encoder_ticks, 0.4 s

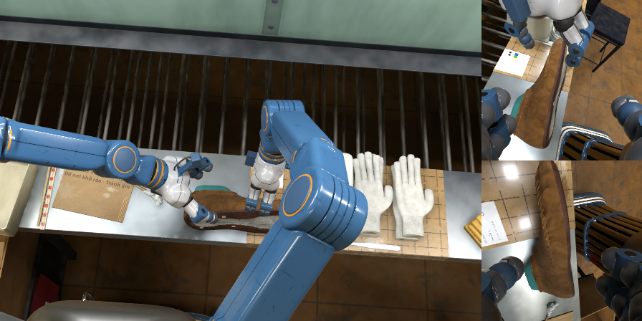R joints 22 44 11 95 -29 62 -160, 433 -272 153, -32 8 -94, -93 17 33, 69, tips 0 -47 116, 15 45 117, -15 45 117. L joints 4 52 32 115 0 9 36, 397 -150 212, 0 -72 -69, -94 -24 25, 92, tips 0 58 116, 15 -56 117, -15 -56 117. Torso joints 250. Camera 18 -196 1346, 37 -2 -93, 6 -100 4
2297,2545,2176,3124,1714,2756,224,69,0,-47,116,15,45,117,-15,45,117,2095,2643,2417,3361,2053,2155,2452,92,0,58,116,15,-56,117,-15,-56,117,250

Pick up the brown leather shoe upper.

2308,2611,2156,3129,1683,2683,239,63,0,-42,116,15,40,117,-15,40,117,2094,2642,2416,3363,2053,2154,2452,92,0,58,116,15,-57,117,-15,-57,117,250
